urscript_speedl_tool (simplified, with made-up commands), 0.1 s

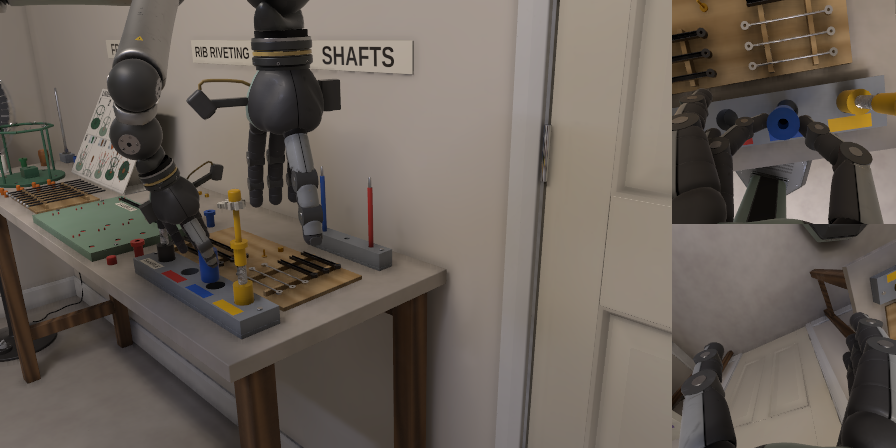R -54 191 633, 0 100 0, -33 0 94, 126, tips 0 -75 145, 23 74 147, 0 74 147, -23 74 147. L -235 373 983, 32 93 21, 48 4 -88, 25, tips 0 22 145, 23 -78 145, 0 -21 146, -23 -78 145. Base. Camera 465, -1 32 95, 100 4 0

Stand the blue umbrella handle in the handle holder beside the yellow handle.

right: speedl(in_tool([0.000, 0.000, 0.000, 0.00, 0.00, 0.00]), a=5)
right: rq_move(0)
right: set_thumb([0.000, 0.000, 0.000])
right: set_index([0.000, 0.000, 0.000])
right: set_middle([0.000, 0.000, 0.000])
right: set_ring([0.000, 0.000, 0.000])
left: speedl(in_tool([-0.004, 0.010, 0.046, 0.00, 0.00, 0.00]), a=5)
left: rq_move(233)
left: set_thumb([0.000, 0.000, 0.000])
left: set_index([0.000, 0.000, 0.000])
left: set_middle([0.000, 0.000, 0.000])
left: set_ring([0.000, 0.000, 0.000])
set_base([0.000, 0.000, 0.00])
